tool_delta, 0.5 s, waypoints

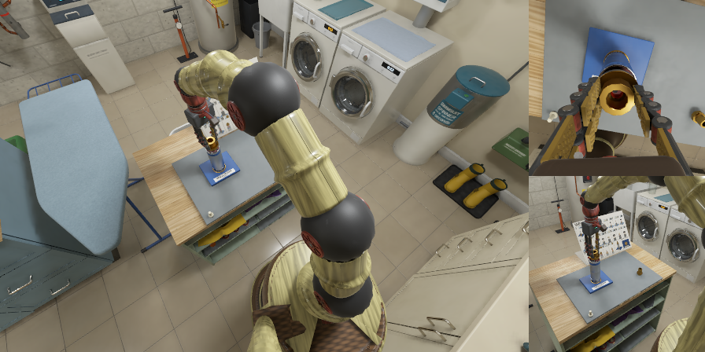R -220 692 561, 0 100 1, 65 -1 76, 40. Camera 1732, 0 87 49, 100 -1 0

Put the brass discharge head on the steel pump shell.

R500500502500501500491
